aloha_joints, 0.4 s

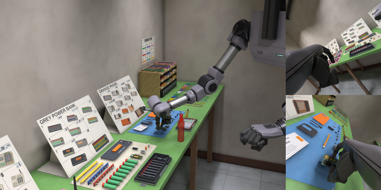R joints 28 9 45 -14 -103 142, 430 -445 28, 0 0 -100, -85 -53 0, 17, tips 15 23 109, 23 66 110, 5 44 66, -12 41 59, -27 39 53. L joints -21 15 129 36 -42 -22, 429 231 204, 45 -21 -86, -78 36 -50, 10, tips 16 -29 108, 22 -64 110, 5 -43 74, -11 -40 66, -27 -37 59. Torso joints 682. Base. Camera 1262 996 758, -42 -86 -30, -89 45 -2
[-0.374, 0.260, 2.255, 0.623, -0.737, -0.381, 0.11, 0.016, -0.029, 0.108, 0.022, -0.064, 0.110, 0.005, -0.043, 0.074, -0.011, -0.040, 0.066, -0.027, -0.037, 0.059, 0.483, 0.165, 0.792, -0.249, -1.794, 2.477, 0.17, 0.015, 0.023, 0.109, 0.023, 0.066, 0.110, 0.005, 0.044, 0.066, -0.012, 0.041, 0.059, -0.027, 0.039, 0.053, 0.682, 0.000, 0.000, 0.000]

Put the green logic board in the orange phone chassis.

[-0.374, 0.260, 2.255, 0.622, -0.737, -0.382, 0.11, 0.015, -0.028, 0.108, 0.023, -0.064, 0.110, 0.005, -0.043, 0.074, -0.012, -0.040, 0.065, -0.027, -0.038, 0.059, 0.184, 0.278, 1.217, -0.110, -1.929, 2.505, 0.02, 0.016, 0.028, 0.107, 0.023, 0.062, 0.108, 0.005, 0.044, 0.066, -0.011, 0.041, 0.059, -0.027, 0.039, 0.054, 0.682, 0.000, 0.000, 0.000]
